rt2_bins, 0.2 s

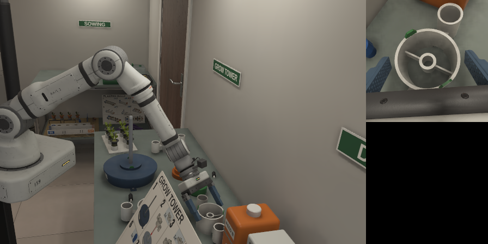R 753 79 861, 64 -31 -71, -44 -90 0, 106. Base. Camera 899 -809 1509, -26 90 -36, 95 30 6

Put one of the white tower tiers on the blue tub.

0 132 126 118 128 128 128 9 128 128 128
